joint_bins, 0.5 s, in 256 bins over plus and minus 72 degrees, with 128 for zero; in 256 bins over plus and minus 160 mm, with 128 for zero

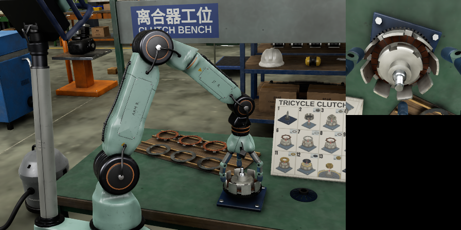R joints 49 12 116 11 46 -132, 262 -308 100, 0 1 -100, 24 97 1, 121, tips 0 -71 147, 60 33 147, -58 32 147. Torso joints 205. Base. Camera -947 -559 772, 87 35 -34, 35 -93 -7

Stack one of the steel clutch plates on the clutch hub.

127 123 125 127 135 131 219 128 128 128 128 128 128 128 129 128 128 128 128 128
